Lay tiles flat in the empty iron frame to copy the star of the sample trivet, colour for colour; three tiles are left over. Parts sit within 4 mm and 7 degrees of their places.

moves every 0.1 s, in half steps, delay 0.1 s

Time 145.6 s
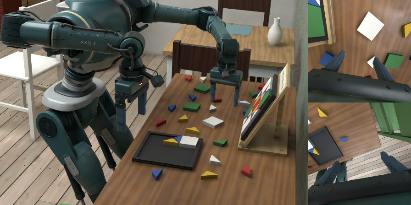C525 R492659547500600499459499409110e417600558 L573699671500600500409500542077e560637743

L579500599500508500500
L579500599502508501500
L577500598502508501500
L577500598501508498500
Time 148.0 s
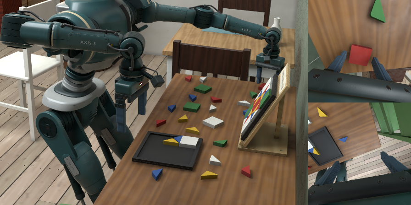C525 R492659547500600499459499409110e417600558 L628708738500600500419500559069e556639757

hold
hold
L500500500500500500481
hold
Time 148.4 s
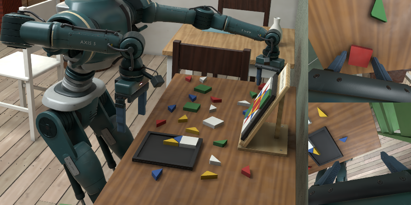C525 R492659547500600499459499409110e417600558 L628710738500600500419500559069e556640756

hold
hold
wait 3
L500498500
L500492500
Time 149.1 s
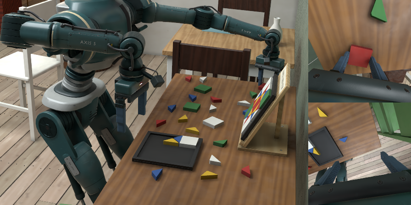C525 R492659547500600499459499409110e417600558 L628710738500600500419500559054e556640756

L500482500
L500472500
L500458500
L500450500
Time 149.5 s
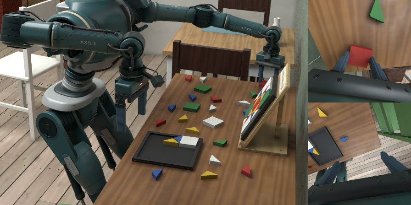C525 R492659547500600499459499409110e417600558 L628705738500600500419500559054e556638757

L498456499
L498468499
L500484500
hold
